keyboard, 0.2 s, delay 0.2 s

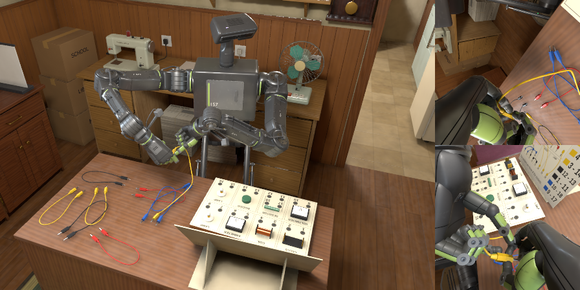R -165 846 1115, 29 74 61, 61 35 -71, 1, tips 15 34 107, 19 55 107, 7 45 62, -11 43 56, -22 42 51. L -146 823 1109, -72 62 -31, 4 -42 -91, 7, tips 15 -29 124, 17 -57 123, 7 -44 72, -10 -40 66, -21 -39 59. Base. Camera 1827, 1 58 82, 100 -1 0

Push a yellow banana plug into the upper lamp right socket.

R> x1 L> d1 k2 e2 z12 index 0 1 0 middle -1 0 2
